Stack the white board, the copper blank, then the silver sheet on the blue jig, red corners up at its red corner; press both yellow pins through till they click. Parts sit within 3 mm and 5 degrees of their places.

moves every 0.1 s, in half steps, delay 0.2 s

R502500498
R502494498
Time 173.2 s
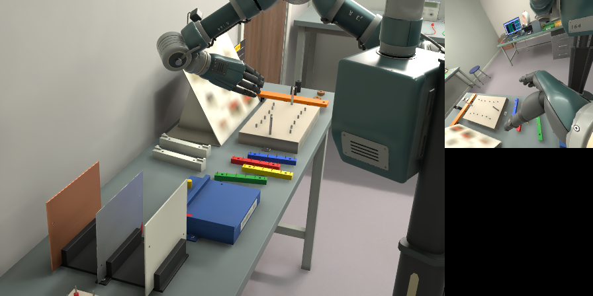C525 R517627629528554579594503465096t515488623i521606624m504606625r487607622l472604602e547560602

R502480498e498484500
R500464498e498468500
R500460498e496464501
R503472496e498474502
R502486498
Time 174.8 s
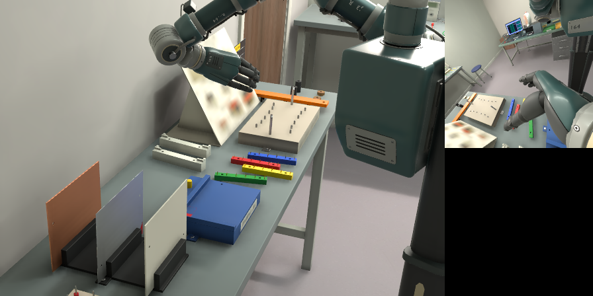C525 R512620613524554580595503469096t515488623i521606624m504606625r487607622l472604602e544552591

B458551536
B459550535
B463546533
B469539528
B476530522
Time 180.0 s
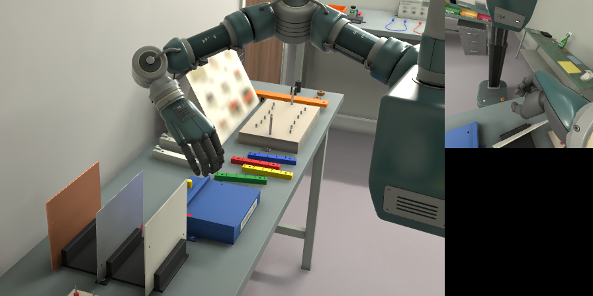C525 R502638526531595508550491414020t515529624i521564625m504566625r488567622l472569609e543571568

R495514482477534503500i500502500m500501500
R495514482479534502500t500499500
R495512482480534500500
R494512480479534499500
R493510482479534499500e529528531
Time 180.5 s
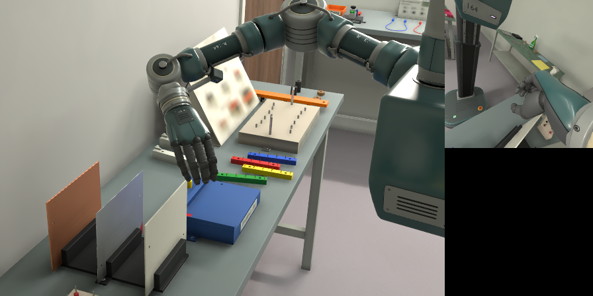C525 R500642521528594480523473407024t515527624i521566625m504566625r488567622l472569610e549577577

R494510483479534499500e532526531
R493508485480536500500e532528531
R493508485480536500500e534532531
R493506485482536499500e534528528
R493504485480536498500
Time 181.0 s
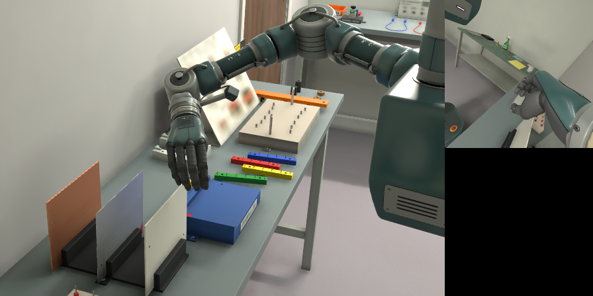C525 R498644516519588456494456410024t515527624i521566625m504566625r488567622l472569610e557584586

R491502486480536498500
R493502487482536496500
R491500489483536495500
R491498489483536495500
R490498490483536495500
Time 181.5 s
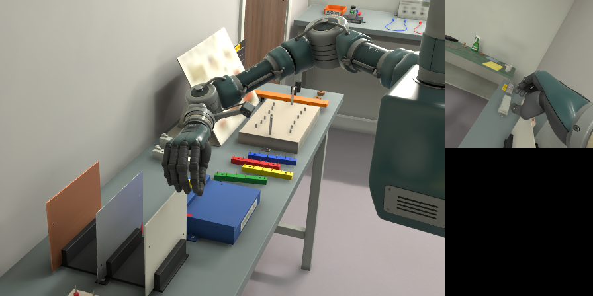C525 R495645513505579438466443425024t515527624i521566625m504566625r488567622l472569610e566591592

R489496492484536493500
R490494493486536492500
R489492495487538490500
R489492497487538490500
R487490502487536487500
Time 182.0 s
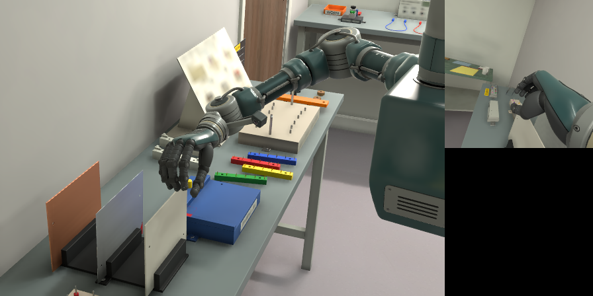C525 R492644511488570429441438449024t515527624i521566625m504566625r488567622l472569610e575599597

R487490504490534485500
R486490509490534482500
R486490509491534480500
R486492514494534477500
R486492517494532475500
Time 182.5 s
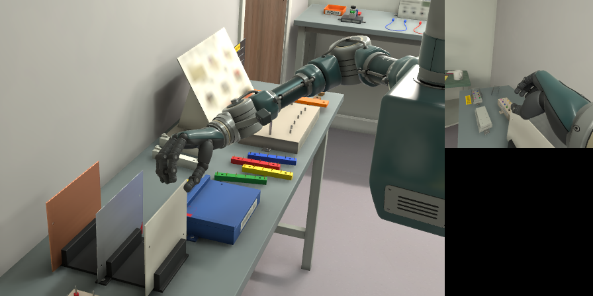C525 R487641513475565429421444476024t515527624i521566625m504566625r488567622l472569610e582603599

R486494520495530473500
R488496521495528473500
R486498523497526472500
R488502524498526470500
R488502527498526470500
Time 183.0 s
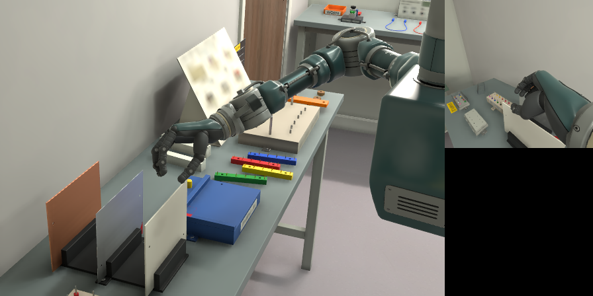C525 R484640519471568433407463502024t515527624i521566625m504566625r488567622l472569610e583598600

R489504526498526470500e487446493
R488504527499526469500e484440490
R491504524499524469500
R492502520500518477500
R496504513500512486500
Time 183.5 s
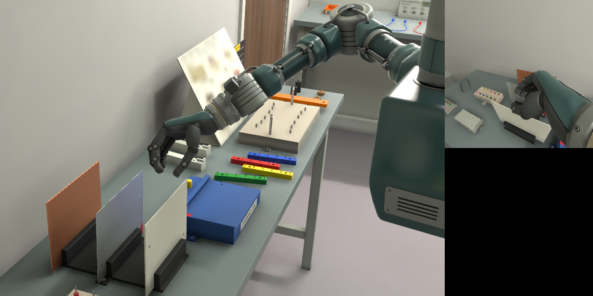C525 R481642526476574438404490525024t515527624i521566625m504566625r488567622l472569610e579585598

R499502507500506492500
hold
R500500497501500499500
R501500496
hold
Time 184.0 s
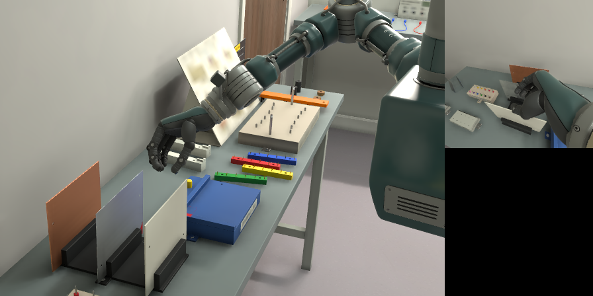C525 R480642529479576439405500532024t515527624i521566625m504566625r488567622l472569610e577577596

hold
hold
hold
R503498494
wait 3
R500542480
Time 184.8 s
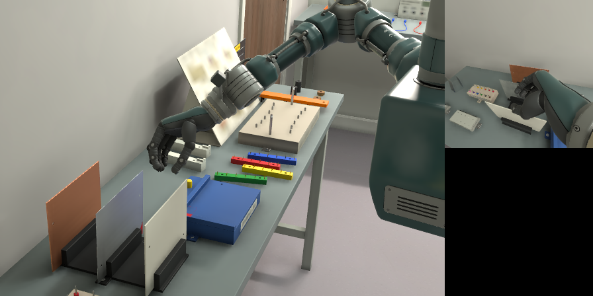C525 R480642529479577439405500532024t515527624i521566625m504566625r488567622l472569610e577577596

R501580465
R501592467e474590498
R500570480
R501548490
R503536494
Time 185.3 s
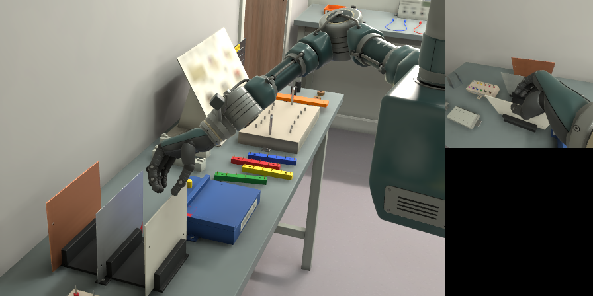C525 R480655525479577439405500532024t515527624i521566625m504566625r488567622l472569610e573589596

R501518499
R500510497
hold
R501500496
hold
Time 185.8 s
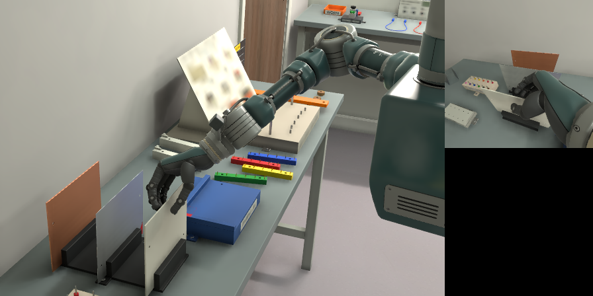C525 R480663524479576439405500532024t515527624i521566625m504566625r488567622l472569610e573597596

hold
Rt500503500i500498500m500498500r500497500l500497500
Rt500505500i500496500m500495500r500495500l500494500
Ri500496500r500495500
Rt500504500i500495500m500495500r500495500l500494500
Rt500504500i500495500m500495500r500495500l500494500
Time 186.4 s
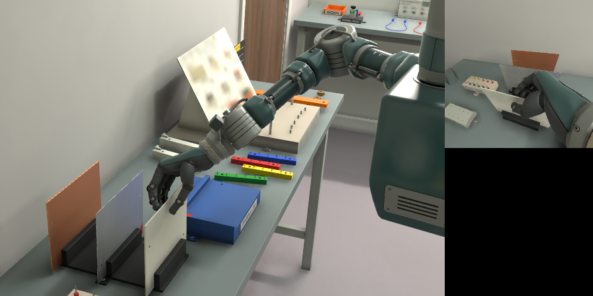C525 R480663524479577439405500532017t515531624i521563625m504563625r488563622l472565610e573597596

Rt500504500i500495500m500495500r500494500l500494500
Rt500504500i500495500m500495500r500494500l500494500
Rt500504500i500495500m500495500r500494500l500495500
Rt500504500i500495500m500495500r500495500
Rt500504500i500495500m500496500
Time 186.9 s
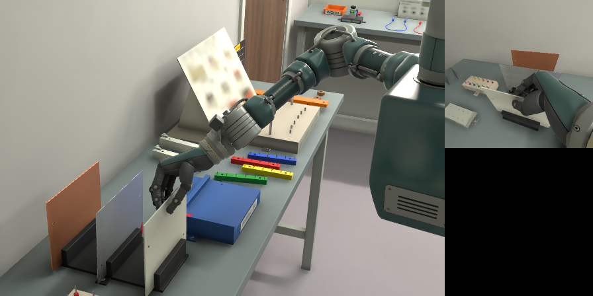C525 R480663524479577439405500532004t515536624i521556626m504555625r488555622l472556610e573597596

Rt500506498i500497499m500499499r500496499l501497500
Rt502519492i499491495m500496497
Rt504531484i499485492m501493495r501495498
Rt504533483i499483492m501492496r501494497
Ri497483492l500497499
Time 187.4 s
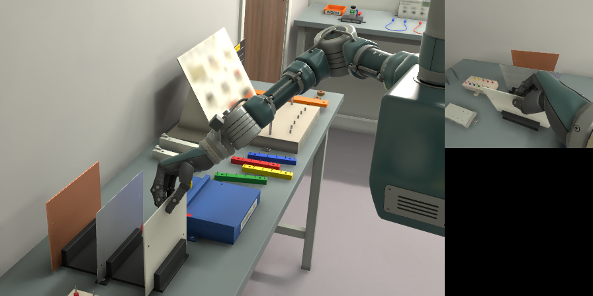C525 R480663524479577439405500532000t515539624i521552625m504552625r487551622l473552610e573597596

Rm500492496
Rl501497499
R501494499
R503484497
R501460496
R501438496
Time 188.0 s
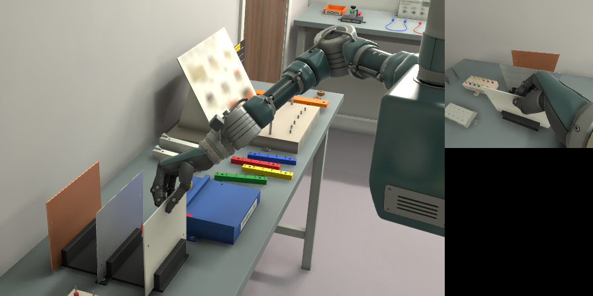C525 R480663524479577439405499532000t515540624i521552625m504552625r487551622l472551610e573597596

R503420500500500503500e511436503
R506422503499496507500e520444505
R510440510498492520500e538484515
R513464518496488530500e557532524
R520486525496486535500i499481491e568566527
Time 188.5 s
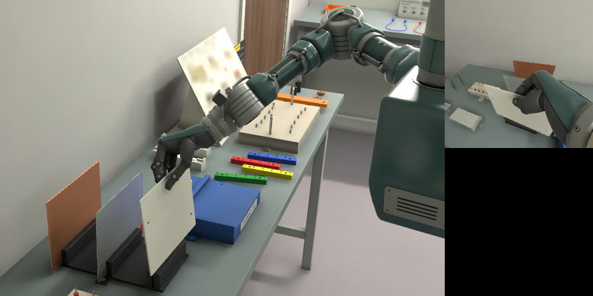C525 R481648524478576439405497531000t516541624i521553625m504551624r487549621l473549609e575586596

R525490529498486537500
R529492531499488538500
R533490535501490540500
R539496540504492540500
R545498543505494538500
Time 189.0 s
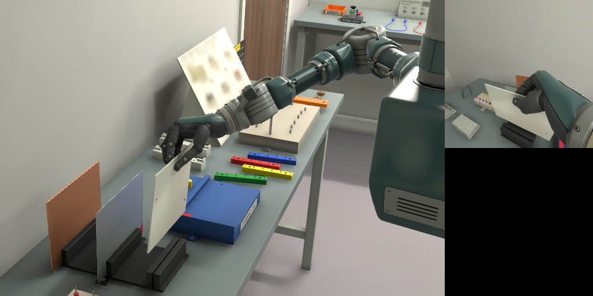C525 R485641531464566434407469521000t516541623i519553625m504551624r487548621l473548609e592600602

R546502544508496535500t502530484i500480490m500493497r501498499
R545504543509498534500
R543508545511500535500e580570466
R546514547509502537500e577566460
R546518550511506538500
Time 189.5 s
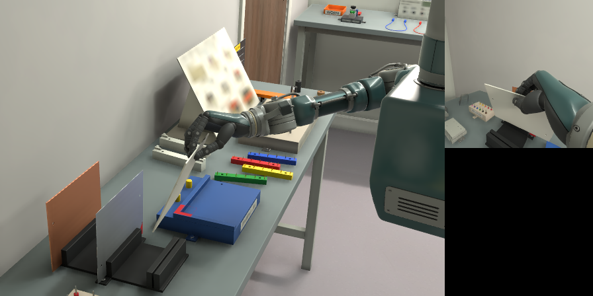C525 R495640542447555435421440514000t516541623i520554625m504551625r488548621l473548609e615621599

R548524549511508538500
R549528550511510538500
R552530550509510537500t500530484r500499499
R556534551511512535500
R563538553511514535500
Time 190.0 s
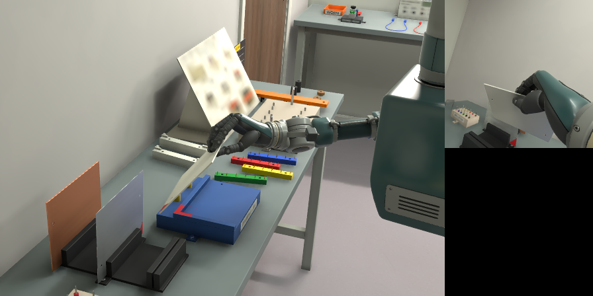C525 R506645556429540443445417510000t517541623i521554626m504551625r488548621l473548609e632636588

R570546554511516535500
R573552554509516534500
R567554551508516527500
R557550544505514521500
R540538530503510514500
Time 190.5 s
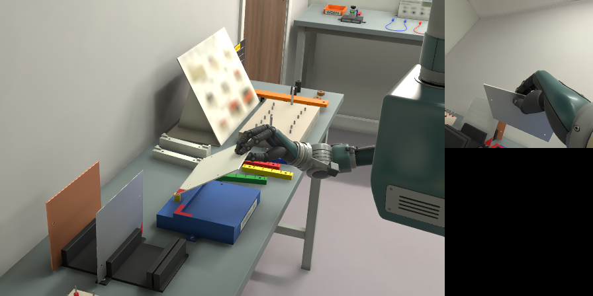C525 R522655571412521456474404506000t516542623i521554626m504551625r488549621l473548609e644645576

R524524515502504510500
R510510504t499529485i499479490m501493496r500499500
R503504500500500503500
hold
hold
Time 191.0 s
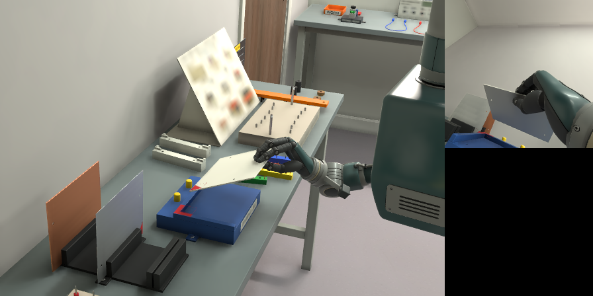C525 R532663579407511464486401504000t516542623i520554626m504551625r488549621l473548609e646649571

R494518492500502497500i500478489r501498499
R491540486
R493552487500502497500
R496550493
R500550497499502499500r500499500
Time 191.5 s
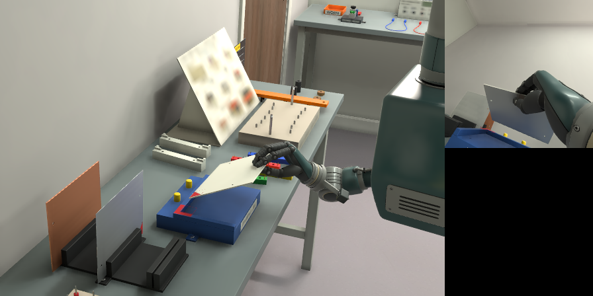C525 R531667578407512465486401505000t516542623i520554626m504551625r488549621l473548609e644651570

R500550497499500499500
R500550497
R500550497500500497500
R501548499
R501546499500500497500i499480490r500496498
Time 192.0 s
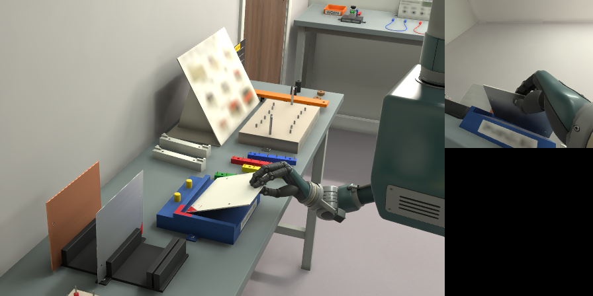C525 R531680577407512465485401506000t516541623i520553625m504552625r488550622l473549609e639657566

R499538499
R497528497t500531484i499483492
R494516494
R489508492
R484506490
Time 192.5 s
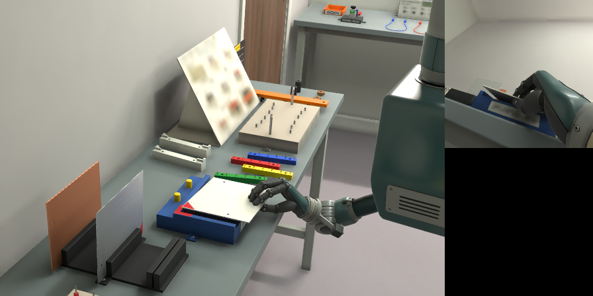C525 R531691577407513465484401505000t514539624i521551624m504552625r487552622l473550609e633661564

R481504490
R481504490
Rt503533484i499487494m501493497l502497499
hold
Rt505533483i501486493r502493497
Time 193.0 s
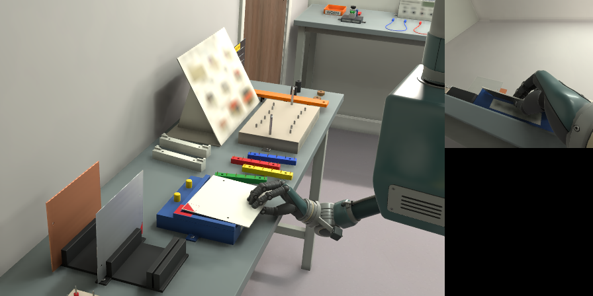C525 R530692577407513466484401505000t512539624i520549624m504552624r487553622l472551610e632661564

hold
Rt506533484i502485493m500494497l500496498
hold
R490500493499498499500t507533484i501487494r501494497
R493498490i498489494
R494498492500498500500i496491495
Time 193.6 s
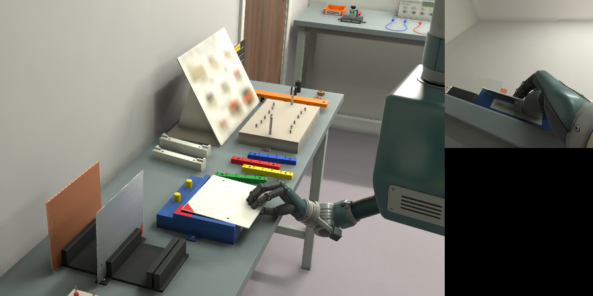C525 R530692576407514466484401505000t511538624i522549624m504552624r488553622l473551609e632661564

R496500493
Rt508533483i498488494
hold
hold
R503500497
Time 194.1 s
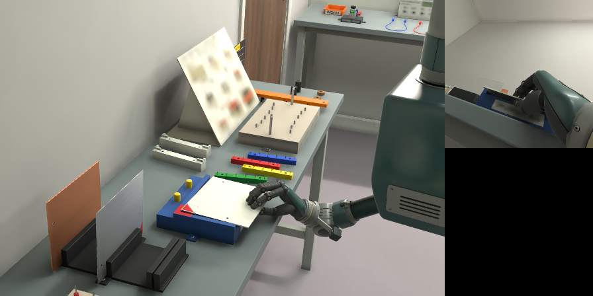C525 R529691575407514465484401504000t512539624i522550624m504552625r488553622l473550609e632661564

R508500497501498499500
R510500496504498496500t509533483
R508500497507498496500
hold
hold
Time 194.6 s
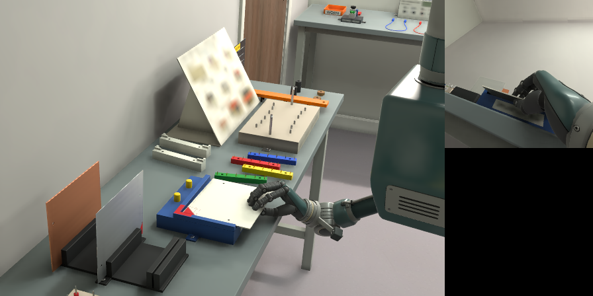C525 R530692575408514465484401502000t513539624i524550624m504552625r488552622l473550609e633660564

hold
R494500500
R489500500
R489500500
R490500499t509533483i496486494l501497499
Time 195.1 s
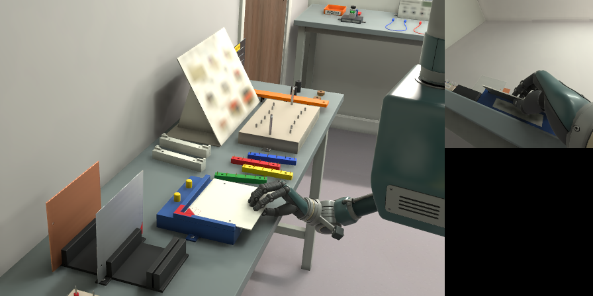C525 R530692575408517464482402499000t514539624i524551624m504552625r488552622l473550609e633660565

R494500500
R496500499
Ri492486492
hold
hold
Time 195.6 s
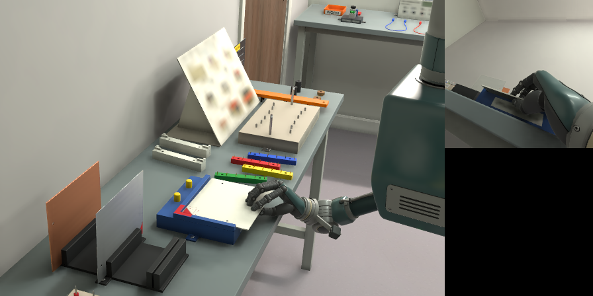C525 R529692576408517465482402499000t516539624i528550625m504552625r488552622l474549609e632660565

Rt508533482i500487494
Rt506526488i501490496m500495498r500496498l500498499
Rt502509497i500497499m500498499r500499499l500499500
Rt499499500i498500500m500501500r500501500l500501500
Rt500499500i499501500
Rt500499500i499502500m500502500r500502500
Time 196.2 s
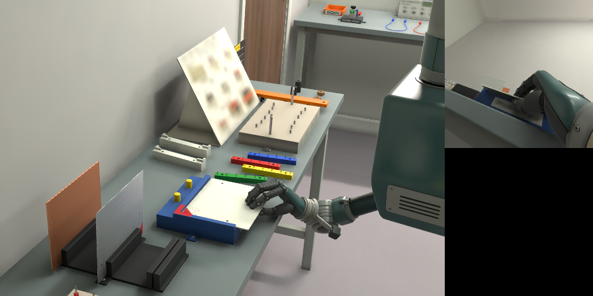C525 R529692576408517465482402499000t516538624i519551624m504552625r487552622l475550609e631660565

R497500497500500500500t500498500i500502500m500503500r500503500l500501499
Rt499495500i500506500m500507500r500507500l499506500
Rt499492499i501509500m500508500r500509500l499514500
Rt498492500i502508501l499510500
Rt498493500m500504501r500504500l499508500
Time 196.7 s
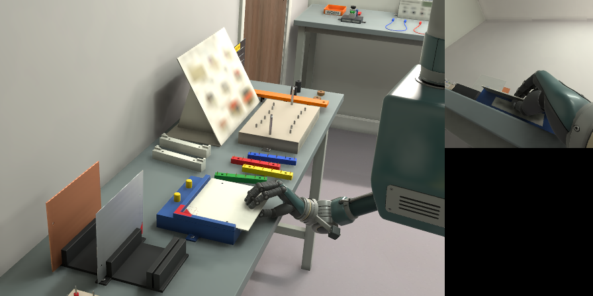C525 R529692576408517464482402499005t516535624i518555624m504557625r487556622l475552608e631661565

Rl499504501
Ri501501500
R503498497
R517498491t498500501
R534498485t499502501
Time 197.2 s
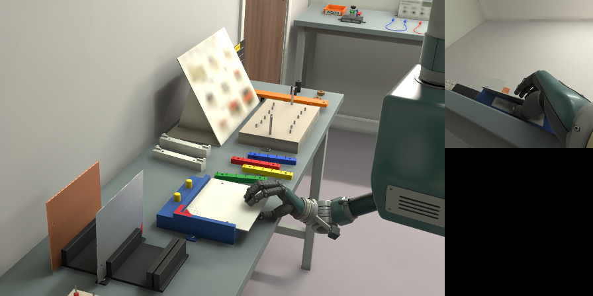C525 R528692576408517464482402499021t515527624i521563625m504563626r487564622l473566609e631661565

R538498484t501503500
R529500487t501503500
R517500491
R508500494
hold
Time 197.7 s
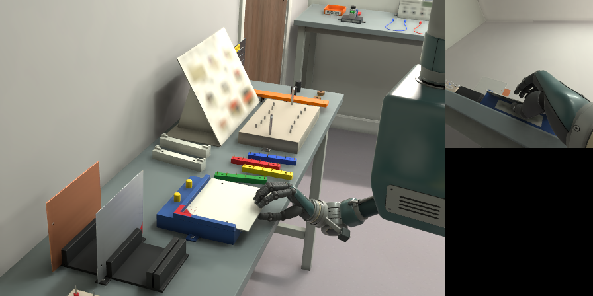C525 R534692574408517465482402500020t514529625i521563625m504563626r487564622l473566610e637659564

hold
hold
R521484487499500496500t500497500i500503500m500503500r500503500l500503500
R538470475493502490500
R524452470488506480500
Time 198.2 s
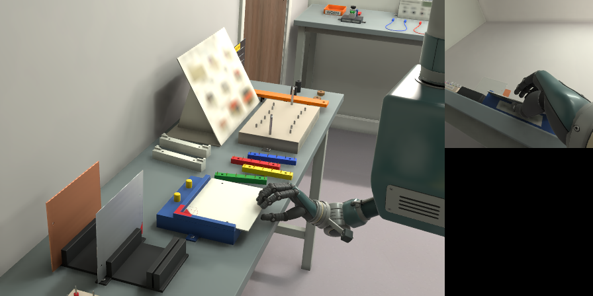C525 R536692573408517465482402500018t515530625i521563625m504564626r487564622l473566610e638659564

R487442468484508473500
R446434467482508469500
R422434466481508468500
R408434469482506469500
R401438473485506472500
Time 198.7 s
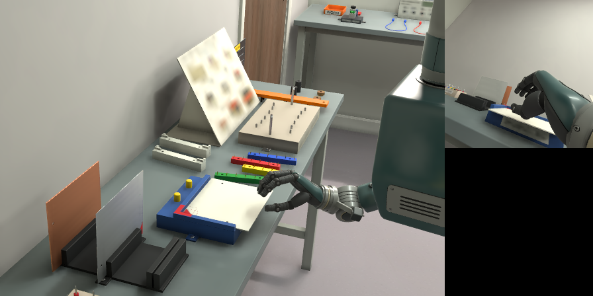C525 R534679566411532466462408513024t515527625i521566625m504566626r487567622l473569610e652649566

R398444476487506473500
R394446478487506473500
R392448479487506473500
R391448481487506473500
R391448483488504475500
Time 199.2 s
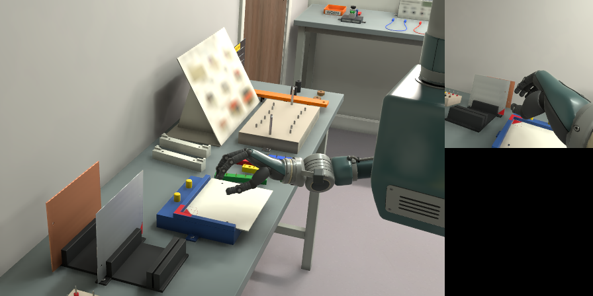C525 R508666559420549465441423526024t515527625i521566625m504566626r487567622l473569610e643650572

R391448483490502473500
R389450485488500472500
R388450484487500471500
R385452486488498469500
R384456485488496469500
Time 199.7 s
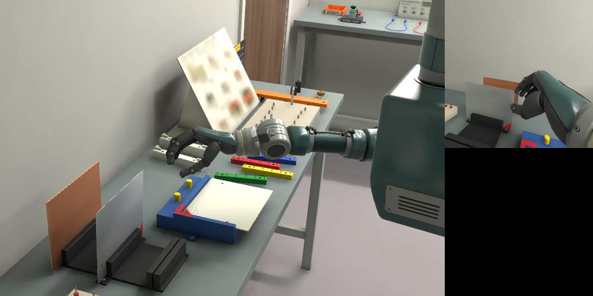C525 R481654555433563459425443535024t515527625i521566625m504566626r487567622l473569610e615649582

R384462485487496468500
R382468484488494466500
R384476482487494465500
R388486481487494465500
R399496481488494466500
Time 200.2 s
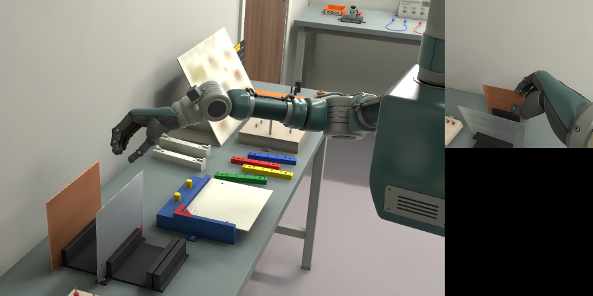C525 R453646551456574449411472536024t515527625i521566625m504566626r487567622l473569610e579635586

R415502482491494472500
R442504485493498482500
R469502489496500490500
R489500495499500496500
R497498497500500497500
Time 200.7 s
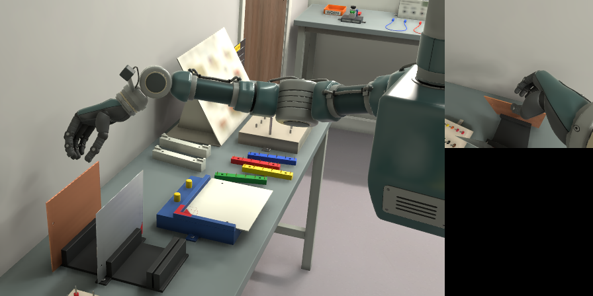C525 R432647546477576440406498533024t515527625i521566625m504566626r487567622l473569610e550622573

hold
hold
R500500497
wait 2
R495530482
R491560466
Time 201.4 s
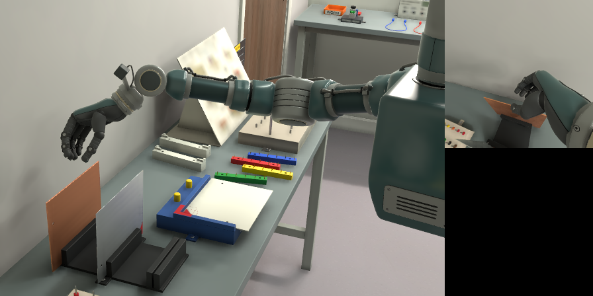C525 R431647546479577439405500533024t515527625i521566625m504566626r487567622l473569610e547620571

R492570468
R495550482
R500536494
R503526497
R503516497
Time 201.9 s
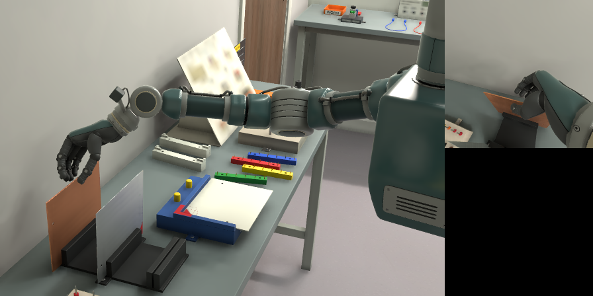C525 R429658541479577439405500533024t515527625i521566625m504566626r487567622l473569610e546626567

hold
R500498497
hold
hold
hold
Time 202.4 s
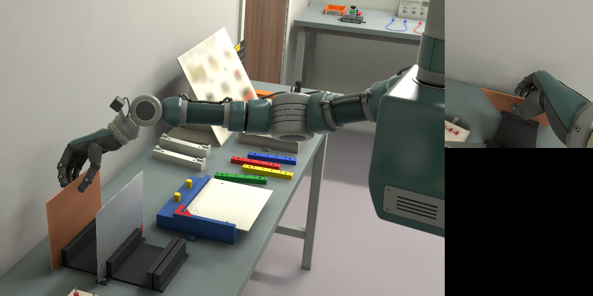C525 R429662541479576439405500533024t515527625i521566625m504566626r487567622l473569610e546627565

hold
Rt500505500i500498500m500496500r500497500l500497500
Rt500507500i500496500m500494500r500495500l500495500
Ri500496500m500494500r500495500l500495500
Rt500506500i500495500m500494500r500495500l500494500
Rt500505500i500495500m500494500r500495500l500494500
Rt500505500i500495500m500494500r500495500l500494500
Rt500505500i500495500m500494500r500495500l500494500
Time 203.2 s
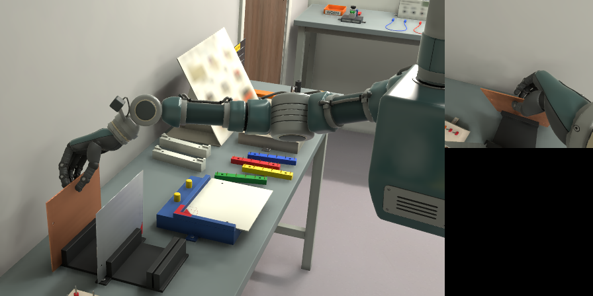C525 R429662542479576439405500533011t515534625i521562625m504559626r487561622l473563610e546627565

Rt500506500i500495500m500495500r500495500l500494500
Rt500502499i500495500m500499499r500495500
Rt500504499i500498500m500497499r500495500l500496499
R501498496t502517494i499494497m501494497r500497499l500496499
R501494496t503530487i499488494m501491496r501496498
